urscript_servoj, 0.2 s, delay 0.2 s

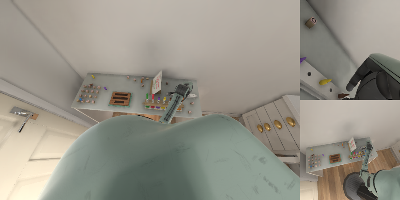R joints 65 10 106 -9 -69 -23, 295 -547 47, -27 -33 -90, 64 -76 9, 7, tips 19 37 149, 21 76 150, 8 52 90, -13 48 80. Torso joints 664. Base. Head -33 62. Camera 84 -35 775, 39 -25 -88, -54 -84 0
servoj([1.1293, 0.1703, 1.8583, -0.1657, -1.2036, -0.3963])
rq_move(239)
set_thumb([0.019, 0.037, 0.149])
set_index([0.021, 0.076, 0.150])
set_middle([0.008, 0.052, 0.090])
set_ring([-0.013, 0.048, 0.080])
set_torso([0.664])
set_base([0.000, 0.000, 0.0000])
set_head([-0.5756, 1.0837])

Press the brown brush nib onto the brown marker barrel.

servoj([1.1296, 0.1587, 1.8274, -0.1682, -1.1594, -0.3888])
rq_move(255)
set_thumb([0.020, 0.043, 0.149])
set_index([0.022, 0.068, 0.150])
set_base([0.000, 0.000, 0.0003])
